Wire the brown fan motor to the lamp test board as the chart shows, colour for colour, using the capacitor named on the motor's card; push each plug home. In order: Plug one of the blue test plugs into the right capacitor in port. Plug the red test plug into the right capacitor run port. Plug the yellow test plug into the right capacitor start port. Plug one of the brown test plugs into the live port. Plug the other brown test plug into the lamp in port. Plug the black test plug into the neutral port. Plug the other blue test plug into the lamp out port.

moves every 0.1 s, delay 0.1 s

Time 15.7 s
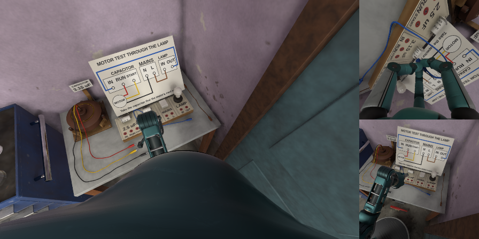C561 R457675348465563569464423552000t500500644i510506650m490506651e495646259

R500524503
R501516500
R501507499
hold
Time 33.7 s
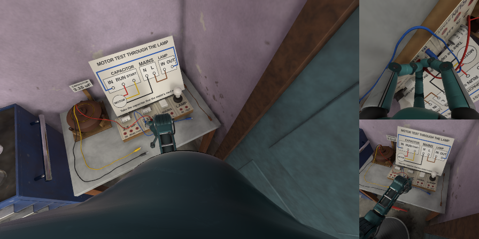C561 R463693354453563561456423546000t500500645i510506650m490506650e496645263

hold
R500507500t500505497i478487484m522487484
R500505500t500496502i488493493m512493493
R500504500t500486506i501500500m499500500
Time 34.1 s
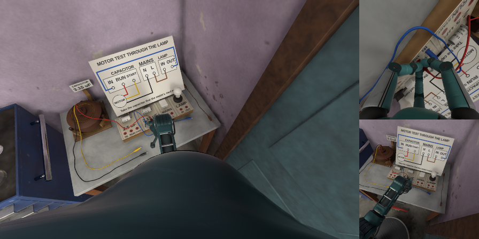C561 R463693354453563562456423546000t500500645i510506650m490506650e496645263

R500503500t500483507i505503502m494503502
R500502501i506503503m494504503
R500501501t500487506i506503503m494504503
R500501500t500486506
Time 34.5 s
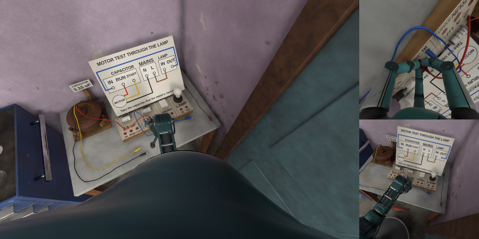C561 R463692354453564561456424547009t500492648i514508652m486508652e496645263

R501500499t500485506i501500500m499500500
R504496495t500484506i499500499m501499499
R508489489t500484505
R511478485t500486505
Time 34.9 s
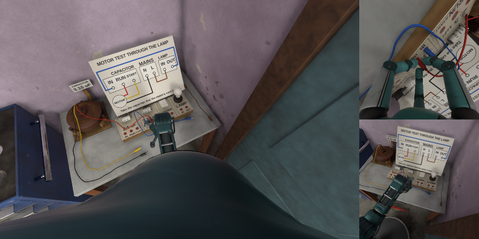C561 R464691353454565561456424547017t500486651i516509653m484509653e497645262

R512468484t500488503i503501500m498501500
R508467483501493492500t500499499i504502500m496502500
R503474480502485482500t500505497
R495489483501480474500
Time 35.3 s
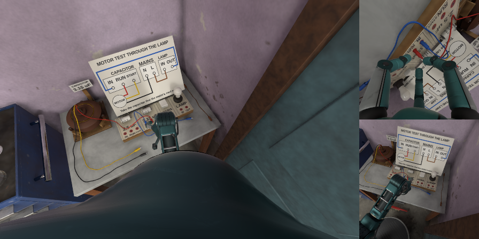C561 R468680346454566559452426546029t500471655i517510652m483510652e497646258

R489504486500478472500t500504498
R485513488499477471500
R484515488498478470500t500501500
R483514488498478470500
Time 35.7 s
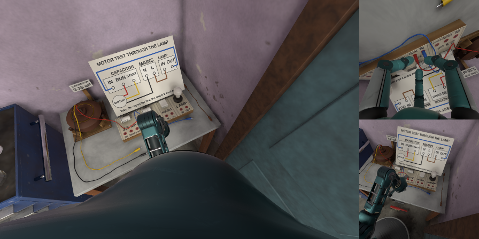C561 R465680339467581547417451525028t500477652i519511652m481511652e494645259

R482513488498478470500
R481511488498479470500
R480509487498479470500
R480508486498479470500
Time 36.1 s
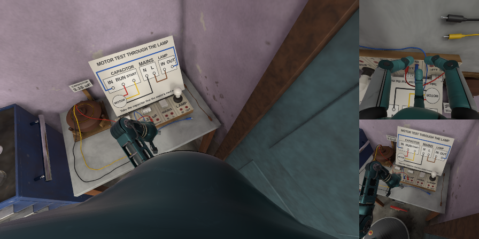C561 R458685334491592538400492497028t500478652i519511652m481511652e487644262

R480509485498480470500
R479509483499480470500
R479510481499481470500
R482511478498483472500
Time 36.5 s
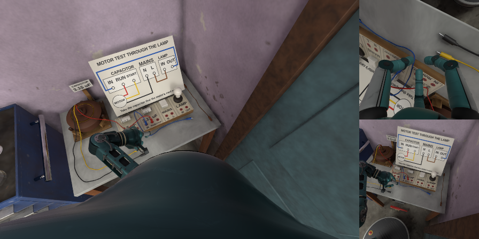C561 R451689328521590538411534468028t500478652i519511652m481511652e477642262

R486511477498487476500
R491511479499490481500
R494510482499494487500
R497508487499496492500
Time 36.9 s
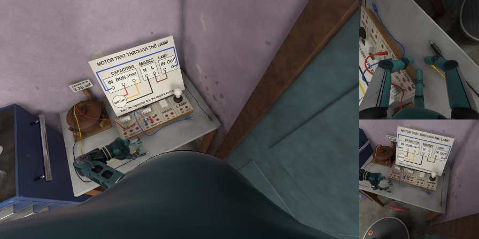C561 R446693319544579543437561452028t500478652i519511652m481511652e467639260

R499505492499498495500
R500502496
R500500499500500500500
hold
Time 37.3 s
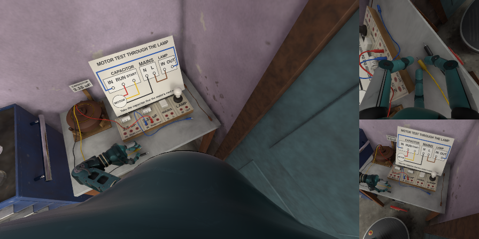C561 R445695315549575544444566449028t500478652i519511652m481511652e463637259

R500500500
hold
hold
R498504506
R497507510
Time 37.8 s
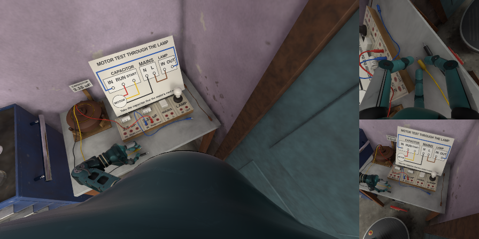C561 R445695315549575544444566449028t500478652i519511652m481511652e464637259

R498509510
R498509506
R499508502
R500506500t500503500i498499500m502499500
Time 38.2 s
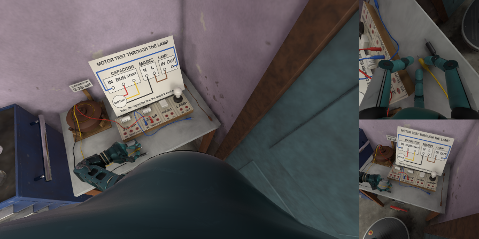C561 R444699319549575544444566449028t500478652i519511652m481511652e459635262

R500504499t500508500i493496500m507496500
R499503499t500511500i490494500m510494500
R499503499t500506498i493496497m507496497
R499503499t500514493i482490490m518490490
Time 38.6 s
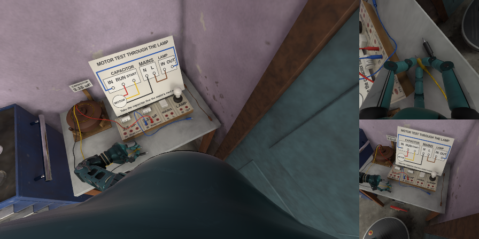C561 R443700319549575544444566449012t500487653i512507653m487507652e457633263

R499503499t500521487i473484480m527484480
Rt500520489i472484480m528484480
R500502499i472484479m528484479
Rt500511493m527484479
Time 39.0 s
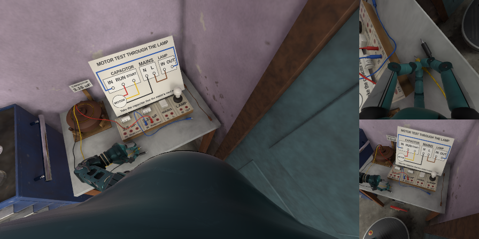C561 R443701318549575544444566450000t500498646i510506651m490506651e456633263

Rt500507496i477487484m523487484
Rt500503498i481489488m519489488
Rt500500501i486492492m514492492
Rt500498501i488493493m512493493
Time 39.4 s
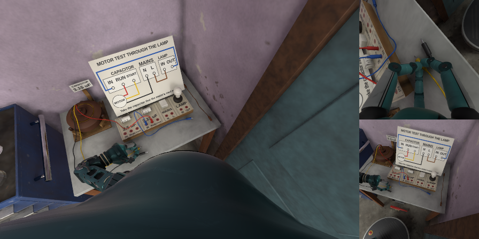C561 R443700318549575544444566450000t500499646i510506652m489506651e456633263

Rt500499501i487492492m513492492
Rt500501500i485492491m515491491
Ri484491490
Rt500503499i483490490m517490490
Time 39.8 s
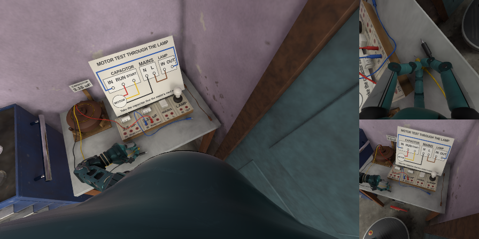C561 R443700318549575544444566450002t500498647i510506652m489506652e456633263

Ri482490489m518490489
Rt500504498i481489488m519489488
Rt500505497i480489487m520489487
Ri481489488m519489488
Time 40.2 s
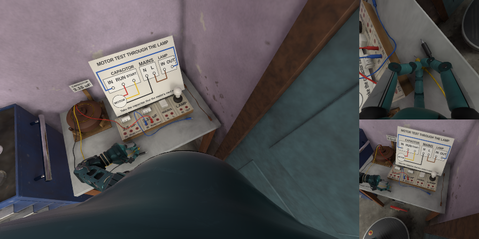C561 R443700318549575544444566450001t500498647i510506652m489506652e456633263

Rt500504498
Ri482490488m518489488
hold
Rm518490489
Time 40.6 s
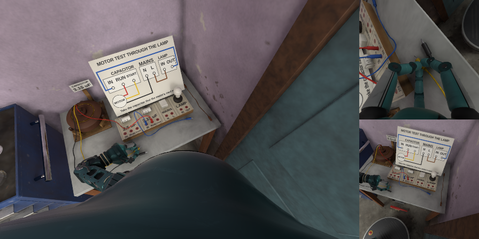C561 R443700318549575544444566450001t500498647i510506652m489506652e456633263

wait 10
Rt500503498i483490489m517490489
hold
hold
R500501501
R500498501t500504498i482490488m518489488
R499498504
R498498507
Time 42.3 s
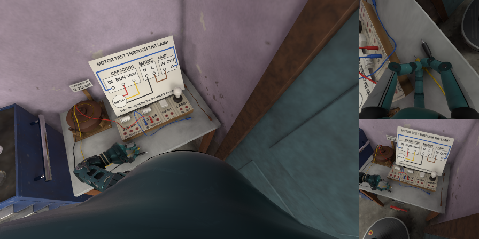C561 R443700318549576544444566449000t500499646i510506652m489506652e457633263

R496500507t500502499
R496501506i483490489m517490489
R499502504t500497501i488493492m512493492
R501501503t500488505i498499498m502499498
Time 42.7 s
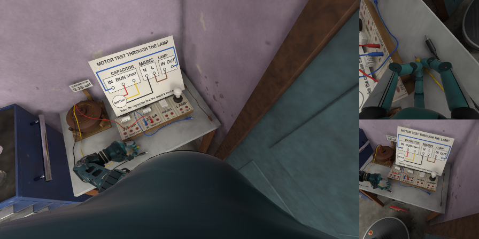C561 R442700321549575544444566449000t500500646i510506652m489506652e454630265

Rt500482506i506503500m495503500
Rt500484505i507504501m494504501
R501500500i507504501m494504501
hold
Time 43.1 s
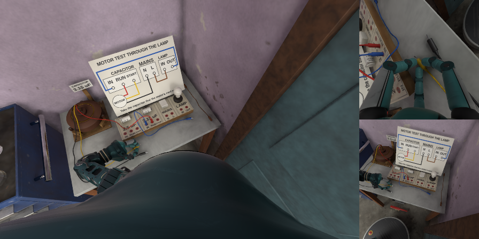C561 R442700322549576544444566449016t500483652i514508652m486508652e453630266

Rm496502501
hold
hold
hold
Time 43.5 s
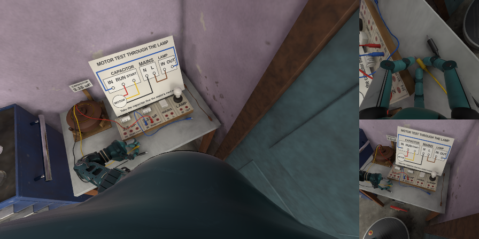C561 R442700322549575544444566449022t500480652i516509652m484509652e454630266

R500501500i503502502m496502502
R499501500t500503500i501500501m499500501
R499502500t500505500i495497501m505497501
R499503500t500505500i497498500m503498500
R499503499t500505500i496498500m504498500
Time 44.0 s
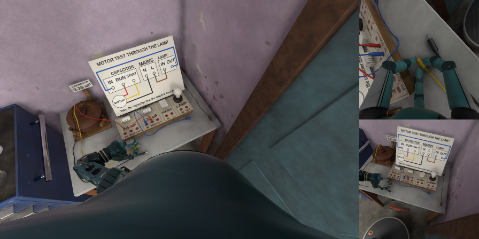C561 R442700322549575544444566449016t500484652i514508652m486508652e453630266

R499503500t500505500i501500500
Rt500502499i497498499m503498499
R500503500t500508495i488493493m512493493
R500503499t500514490i479488486m521488486
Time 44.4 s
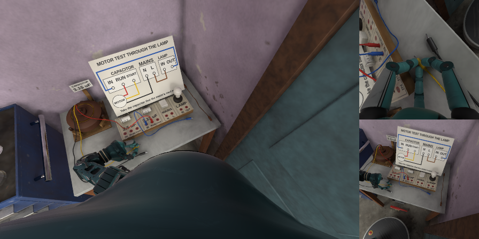C561 R441701322549575544444566450010t500489652i512507652m488507652e451628267

Rt500517489i475486482m525486482
Ri473485479m527485479
Rt500510494
Rt500508495i473485479m527485479
R499500500
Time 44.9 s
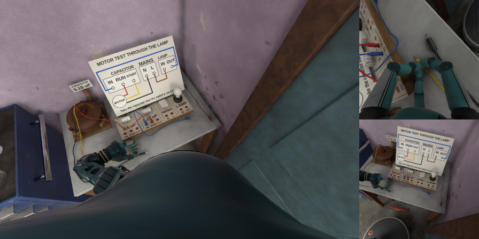C561 R441701321549575544444566450000t500498646i510506651m490506651e451628266

R499497500t500507496i473485479
R499492500500500499500i473485479m528485478
R500487500500500500500t500505497i472485479m528485478
R503483502500501503500t500508495i473486480m527486479
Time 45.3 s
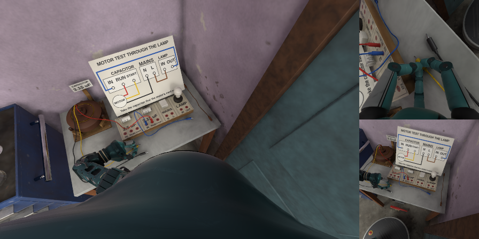C561 R441699321549575544444566449000t500499645i510506651m490506651e453630265

R508481505501504508500i473486480m527486479
R514481512501509516500i473486479m527486479
R519483518502513524500t500507495i473486479m527486479
R523486522503516530500i473486479m527486479
